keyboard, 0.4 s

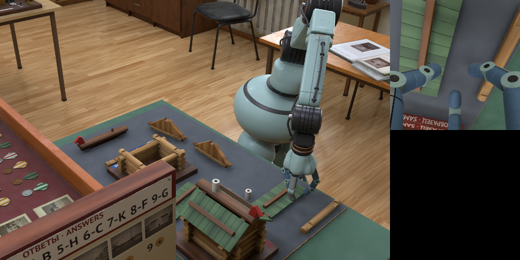R 321 885 1098, 3 100 3, 50 1 -86, 40, tips 0 -28 146, 24 14 146, -24 14 146. Base. Camera 965, 1 53 85, 100 -2 0

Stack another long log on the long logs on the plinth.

> d69 f25 s37 k1 q12 j1 x1
